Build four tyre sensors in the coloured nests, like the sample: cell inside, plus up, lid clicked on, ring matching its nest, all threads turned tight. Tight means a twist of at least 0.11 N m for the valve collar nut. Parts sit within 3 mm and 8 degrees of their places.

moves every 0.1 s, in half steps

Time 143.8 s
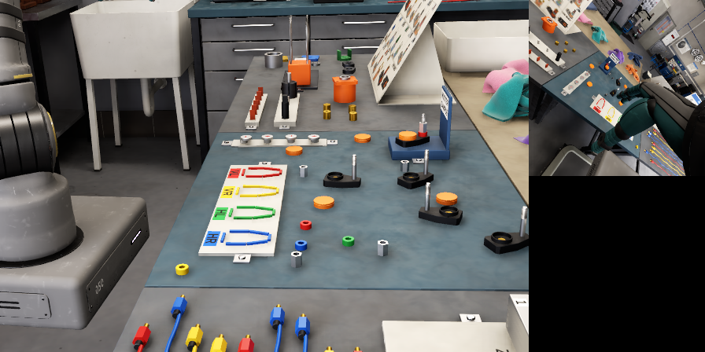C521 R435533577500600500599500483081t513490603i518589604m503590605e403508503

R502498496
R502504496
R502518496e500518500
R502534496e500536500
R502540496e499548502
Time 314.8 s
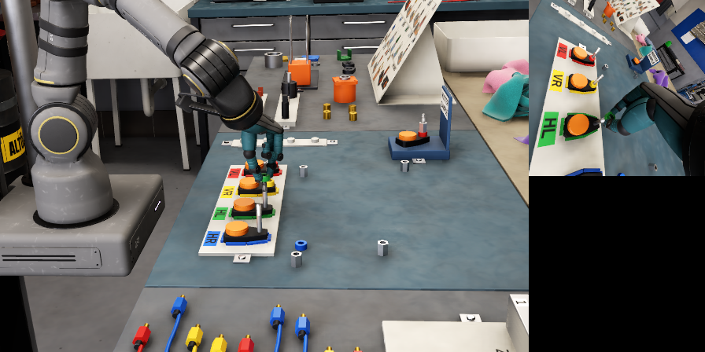C521 R494596509500600500571500570005t513526604i513550606m505538553e422518532

hold
hold
hold
R501500498
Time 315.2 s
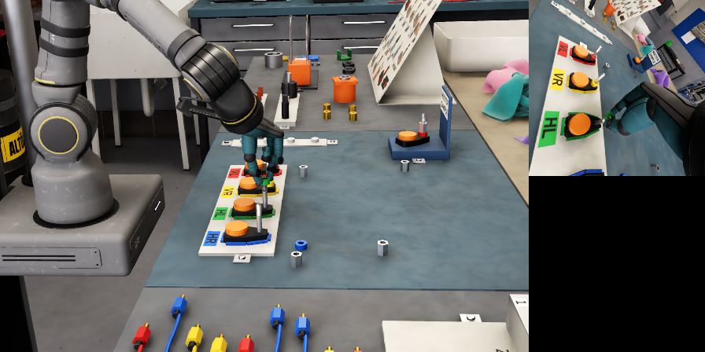C521 R494598509500600500571500570005t513526604i513550606m505538553e423518532

hold
hold
R501514498
R500528500t502510497
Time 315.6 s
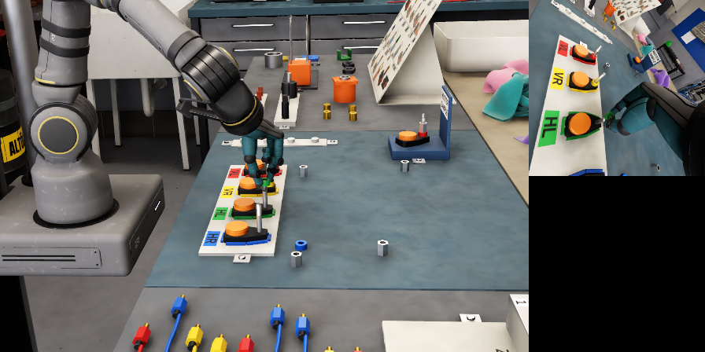C521 R495599509500600500571500570005t513526604i513550606m505538553e423518532

R500540500
R500544500
R501540498
R501532498
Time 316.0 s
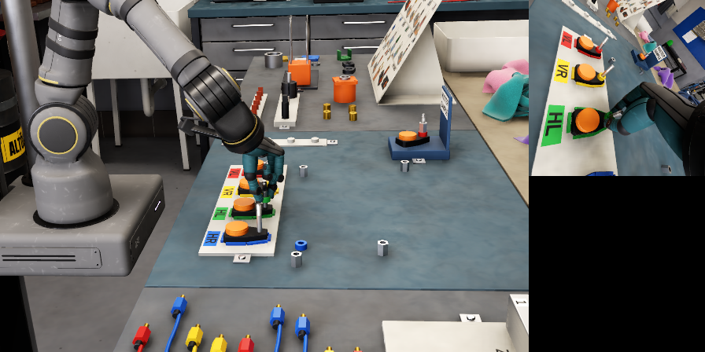C521 R494606509500600500571500570005t514526604i513550606m505538553e427519532

R501518498
hold
R500502500
hold
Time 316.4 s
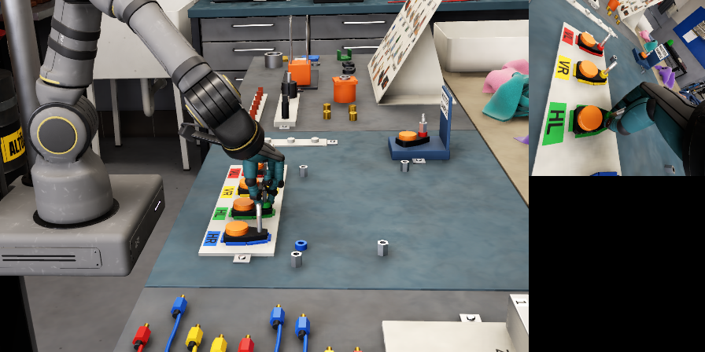C521 R494607509500600500571500570005t514526604i513550606m505538553e429519532

hold
Rt500505499i501495499
Rt500501500i500499500
Rt500499500i500501500
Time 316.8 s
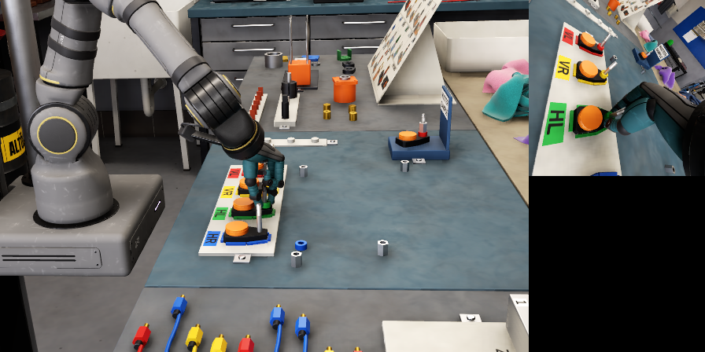C521 R494607509500600500571500570007t514525605i513551606m505538553e429519532

Rt500498500i500501500
Rt500498500i500502500
Rt500497500i499503500
Rt500493500i500508499m500498503
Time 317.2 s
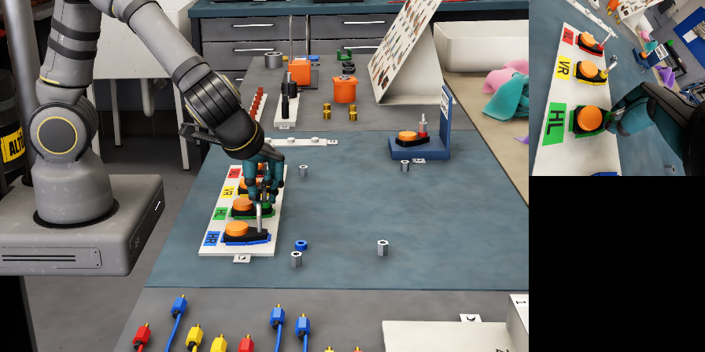C521 R494607509500600500571500570011t514522605i513554606m505538553e429519532

Rt500495500i500507499m500499503
Rt499498500m500499506
Rm500500505
Rm500500505
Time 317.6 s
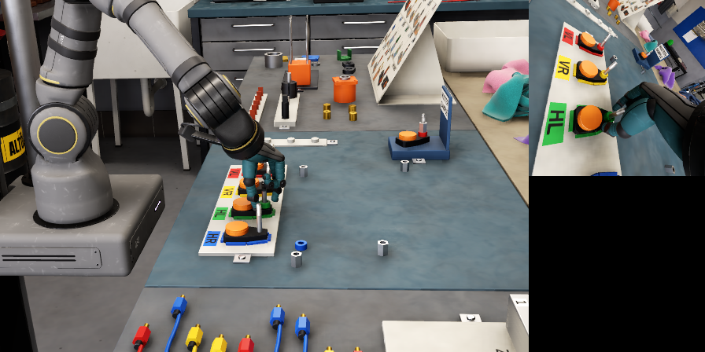C521 R494607509500600500571500570017t513519605i513560605m505536559e429519532

Rm500500502
Rm500500502
Rm500500502
R500486500i500499500
R500462500
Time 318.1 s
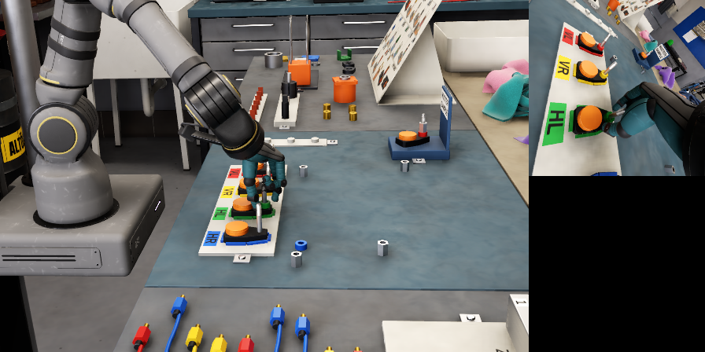C521 R494607509500600500571500570017t513519605i513560605m505536562e428519532

R512450475500510500500
R532458429500528500500e527508500
R549478386500546500500
R560492363500558500500
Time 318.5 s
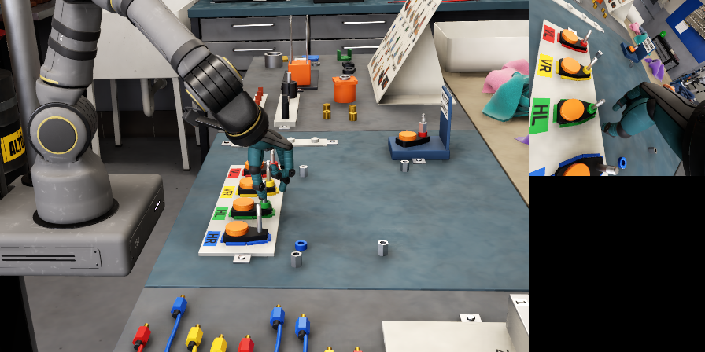C521 R499600500500600500580500560016t513519605i513560605m505536562e431520532

R554506371500554500500
R541520402500542500500
R525526439498526499500
R512520470
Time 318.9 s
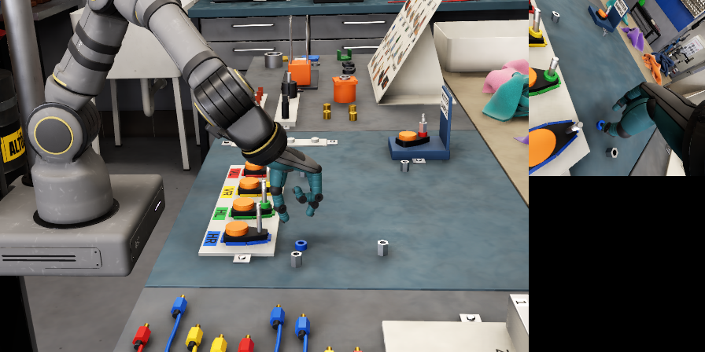C521 R506602482499600501593500537016t513519605i513559605m505536562e442526528

hold
hold
R500500500500500500500
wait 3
R500520500
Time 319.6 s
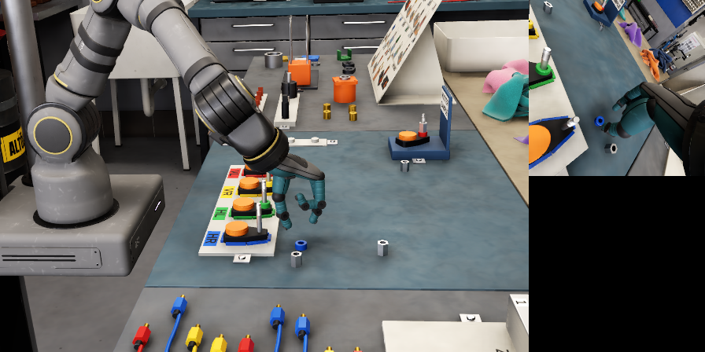C521 R507603481500600500594500535016t513519605i513559605m505536562e443526528

R500540500
R500550500
R500544500
R500530500
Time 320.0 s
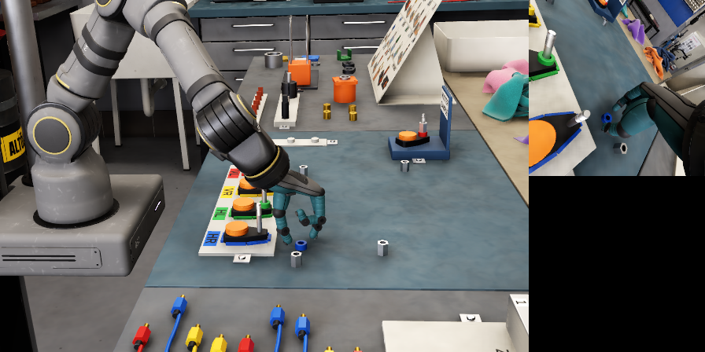C521 R507610481500600500594500535016t513519605i513559605m505536562e446528527

hold
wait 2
Rt500503500i500498500
Rt500506500i500495500
hold
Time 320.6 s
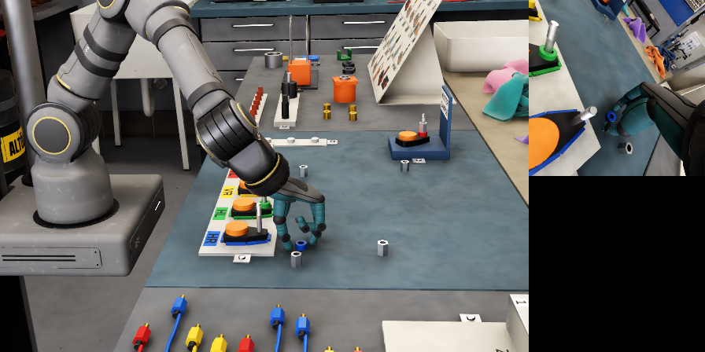C521 R507612481500600500594500535013t513521605i513558605m505536562e446529527

Rt500505500i500495500
Rt500505500i500495500
Rt500505500i500495500
Rt500506500i500495500
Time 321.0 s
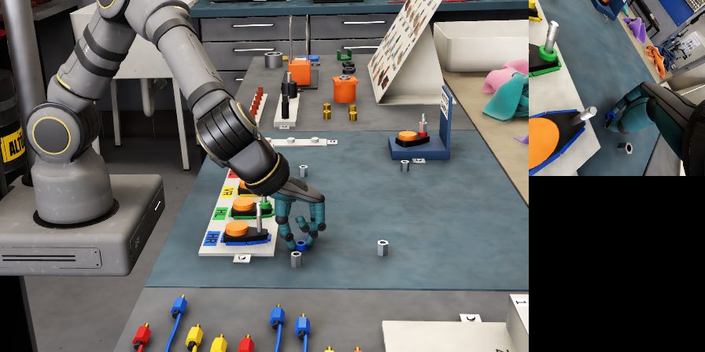C521 R507612481500600500594500535006t513526605i513553606m505536562e446529527

Rt500504499i500496499
Rt500508497i501492497m500500498
Rt501510496i502490496m500500497
R501498498
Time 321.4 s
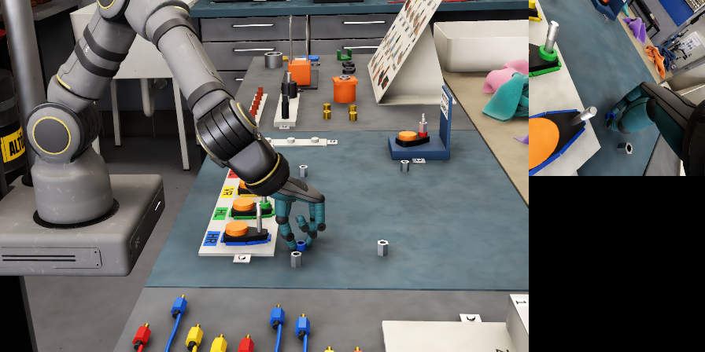C521 R507612481500600500594500535005t512527605i513551605m505537561e446529527

R501480498t501512497i501490497m500500497
R500454500500498500500m500500497
R491416505500492500500e468478516
R478392509500482500500m500500497e457472515
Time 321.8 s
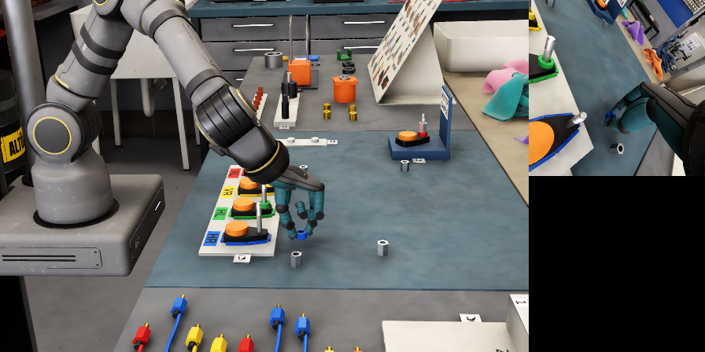C521 R507606481500600500593500537004t512528605i513552605m505537557e444527528

R447402521500458500500e452472508
R421434530500436500500
R423476529502438501500i502489497m500500498
R442504523502452501500
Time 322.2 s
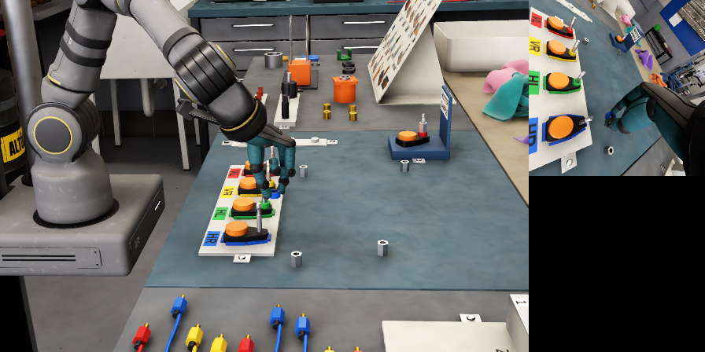C521 R496593485501600499579500562004t512528605i513552606m506537555e436522528

R470514512
Rm500501499
hold
hold
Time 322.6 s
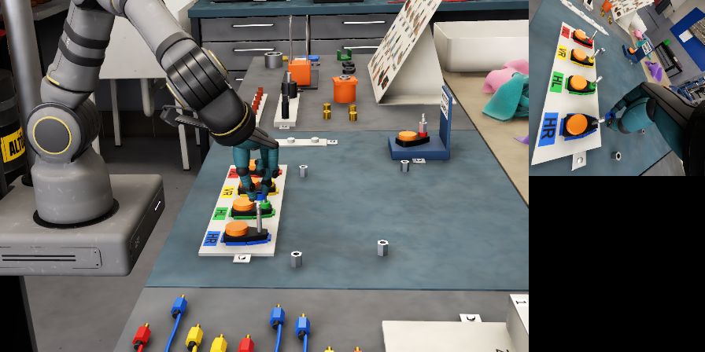C521 R492594487500600500571500570004t512528605i513552606m506538553e435522528

hold
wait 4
R500506500
R499512502t502510497m500500499
R499518502
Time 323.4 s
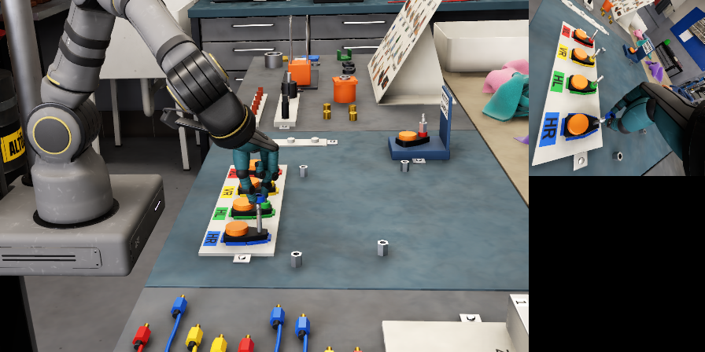C521 R492596487500600500571500570005t512528605i513552606m506538553e436522528

R500518500500498500500
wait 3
R500500500
hold
hold
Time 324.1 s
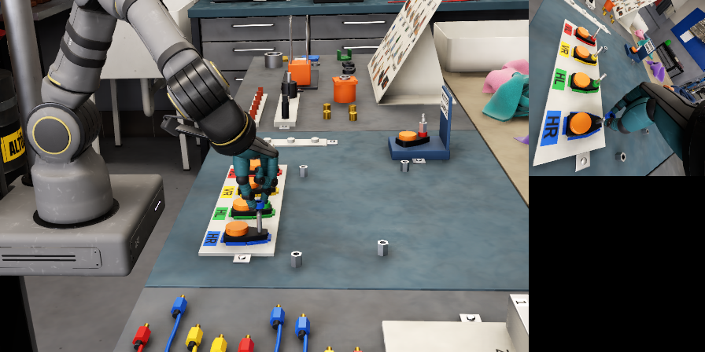C521 R492598487500600500571500571005t513528605i513552606m506538552e437523527

R500512500
R500526500
R500540500
R500546500
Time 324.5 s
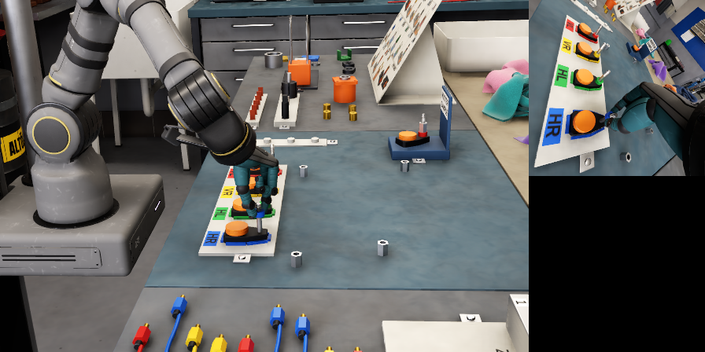C521 R492602487500600500571500571005t513528605i513552606m506538552e438524527

R501540498
R501532498
hold
R500510500
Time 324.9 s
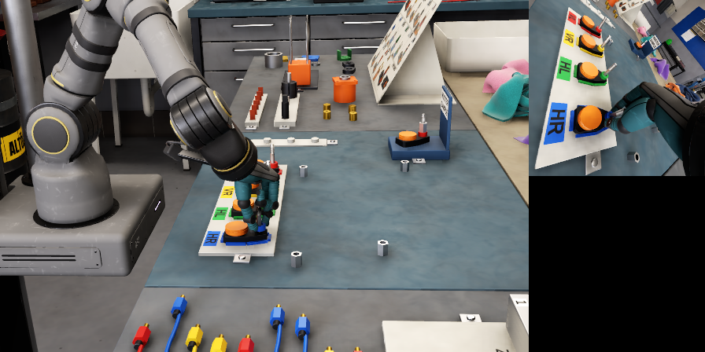C521 R492607487500600500571500571005t513527605i513551606m506538551e441525526

hold
hold
Rt502510497i501491497
Rt502509498i501492498m500500501
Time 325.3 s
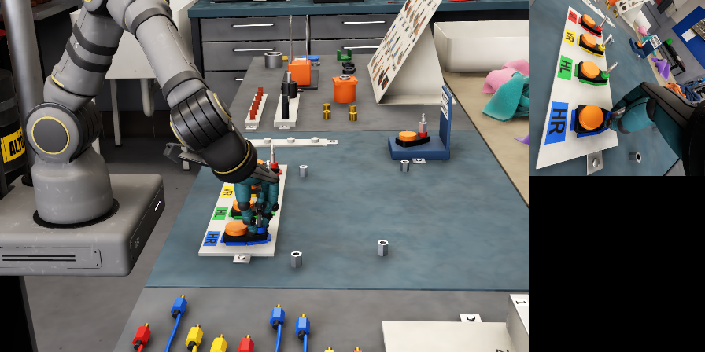C521 R492607487500600500571500571005t513527605i513552606m506538552e441525526

Rt501504499i500496499
Rt499500500i500499500m500500499
Rt500499500i500501500m500500499
R500500500t500498500
